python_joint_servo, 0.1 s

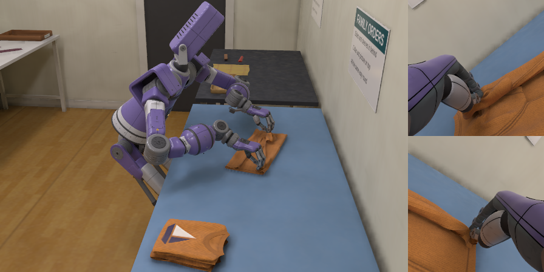R joints 69 59 -55 128 7 -66 70, 545 -198 833, 40 0 -92, 92 0 40, 0, tips 17 48 121, 21 57 126, 4 52 124, -13 49 122. L joints 85 46 -73 135 4 -89 78, 507 102 857, 39 0 -92, -92 0 -39, 0, tips 14 -48 121, 21 -53 125, 4 -56 125, -12 -50 122. Torso joints 334. Base. Camera 913 -1797 1720, -33 85 -42, 93 36 0
right.servo_j([1.202, 1.032, -0.953, 2.231, 0.128, -1.153, 1.217])
right.gripper.move(0.000)
right.move_thumb(0.017, 0.048, 0.121)
right.move_index(0.021, 0.057, 0.126)
right.move_middle(0.004, 0.052, 0.124)
right.move_ring(-0.013, 0.049, 0.122)
left.servo_j([1.480, 0.805, -1.270, 2.362, 0.077, -1.549, 1.359])
left.gripper.move(0.000)
left.move_thumb(0.014, -0.048, 0.121)
left.move_index(0.021, -0.053, 0.125)
left.move_middle(0.004, -0.056, 0.125)
left.move_ring(-0.012, -0.050, 0.122)
torso.move(0.334)
base.move(0.000, 0.000, 0.000)

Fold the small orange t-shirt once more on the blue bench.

right.servo_j([1.228, 1.024, -0.949, 2.219, 0.169, -1.163, 1.191])
right.move_thumb(0.021, 0.078, 0.102)
right.move_index(0.020, 0.032, 0.114)
right.move_middle(0.005, 0.042, 0.118)
left.servo_j([1.526, 0.786, -1.225, 2.306, 0.168, -1.530, 1.317])
left.move_thumb(0.021, -0.078, 0.102)
left.move_index(0.019, -0.033, 0.114)
left.move_middle(0.005, -0.043, 0.118)
